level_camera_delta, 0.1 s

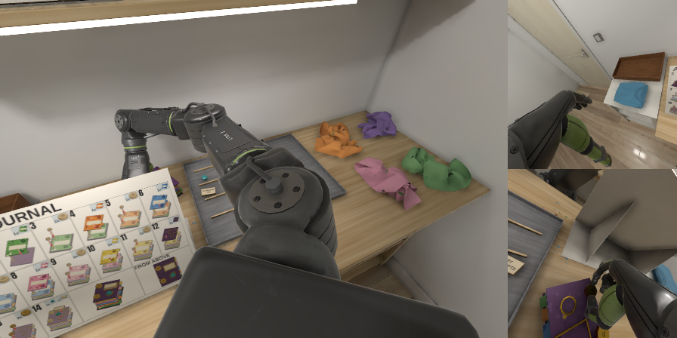R -323 553 460, 0 100 7, 13 7 -99, 9, tips 15 31 107, 21 65 110, 6 45 69, -10 42 62, -22 40 56. L -516 99 -174, 0 100 0, 97 0 -26, 96, tips 15 12 123, 21 -106 124, 4 -106 125, -13 -107 122, -28 -104 102. Base. Head -75 45. Camera 623, 0 70 71, 100 0 0

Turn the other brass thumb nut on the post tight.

R501501500500500500491t503502498i498496497m500500499r500500500l501500500 L500500500 B500500500
